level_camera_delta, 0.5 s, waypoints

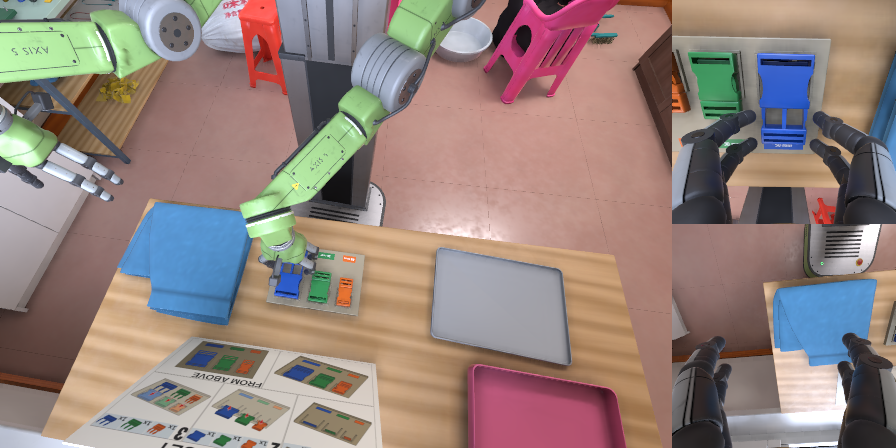R -504 475 314, 0 100 0, 98 0 -21, 126, tips 18 -74 147, 18 74 147, -18 74 147, -18 -74 147. L -119 695 223, 1 100 0, -99 1 16, 63, tips 18 40 147, 18 -39 146, -18 -40 147, -18 40 147. Base. Camera 733, -2 91 42, 100 2 0

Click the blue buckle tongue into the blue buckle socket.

R500500500500500500500 L499489491500548500551t500526500i500473500m500474500r500526500 B500500500
